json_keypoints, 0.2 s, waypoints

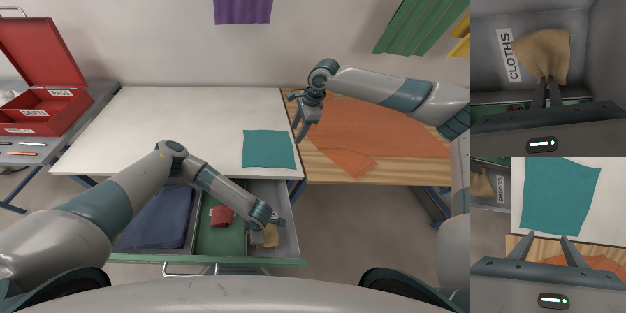R 637 -263 313, 9 0 -100, 100 0 9, 70. L 303 -79 23, 0 0 -100, -100 -5 0, 8. Base. Head 0 51. Camera 131 -2 793, 62 0 -78, 0 -100 0
{"right": {"points": [626.7, -263.3, 432.2, 592.1, -263.0, 308.7, 682.0, -263.3, 316.5]}, "left": {"points": [303.6, -78.9, 142.7, 288.9, -80.1, 22.8, 317.2, -78.7, 22.7]}, "base": [0.0, 0.0, 0.000], "head": [0.001, 0.898]}

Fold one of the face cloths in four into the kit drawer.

{"right": {"points": [626.7, -263.4, 432.1, 592.2, -263.0, 308.6, 682.1, -263.5, 316.5]}, "left": {"points": [304.3, -78.9, 147.9, 291.3, -79.8, 28.0, 316.3, -78.5, 27.9]}, "base": [-0.1, 0.0, 0.000]}
